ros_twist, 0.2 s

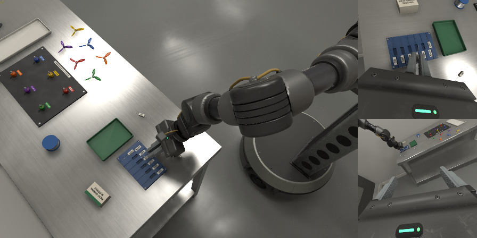R 435 -30 317, 12 91 -40, 98 -18 -12, 110. L 344 754 57, 30 64 -71, 91 -42 1, 8. Camera 71 903 925, 31 -31 -90, -70 -72 1

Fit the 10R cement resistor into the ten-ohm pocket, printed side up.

right_twist: {linear: {x: 0.000, y: 0.000, z: 0.000}, angular: {x: 0.00, y: 0.00, z: 0.00}}
right_gripper: {position: 0.110}
left_twist: {linear: {x: -0.053, y: 0.075, z: 0.000}, angular: {x: 0.02, y: 0.03, z: 0.71}}
left_gripper: {position: 0.008}
